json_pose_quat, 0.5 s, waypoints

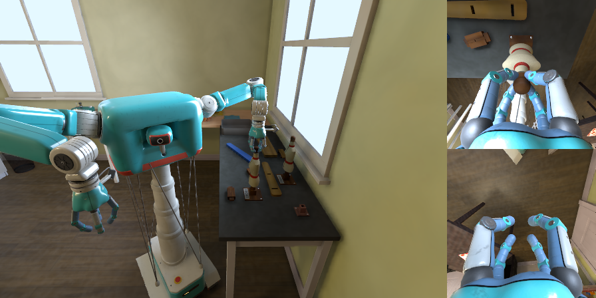R 423 -305 318, 1 -1 -100, 100 -1 1, 34, tips 0 -24 123, 24 0 123, 0 23 123, -24 0 123. L 302 402 287, 1 0 -100, 98 19 1, 18, tips 0 16 122, 15 0 122, 0 -16 122, -16 0 122. Base. Camera 947 -266 754, -72 52 -45, 58 81 1
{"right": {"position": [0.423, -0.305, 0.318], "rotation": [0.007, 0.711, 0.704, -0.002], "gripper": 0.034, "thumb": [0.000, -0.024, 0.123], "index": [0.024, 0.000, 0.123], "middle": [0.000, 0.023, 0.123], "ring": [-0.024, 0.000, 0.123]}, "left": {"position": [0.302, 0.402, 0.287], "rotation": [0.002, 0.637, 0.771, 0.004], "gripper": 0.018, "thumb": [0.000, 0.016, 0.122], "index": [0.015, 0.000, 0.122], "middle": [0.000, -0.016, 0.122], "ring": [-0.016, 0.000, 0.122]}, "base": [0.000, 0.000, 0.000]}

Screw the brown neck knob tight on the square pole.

{"right": {"position": [0.422, -0.305, 0.318], "index": [0.023, 0.000, 0.123]}, "left": {"position": [0.302, 0.402, 0.284], "rotation": [-0.001, 0.946, 0.323, 0.003], "gripper": 0.003, "thumb": [0.000, 0.003, 0.115], "index": [-0.006, 0.002, 0.110], "middle": [-0.001, 0.004, 0.111], "ring": [0.005, 0.002, 0.110]}}
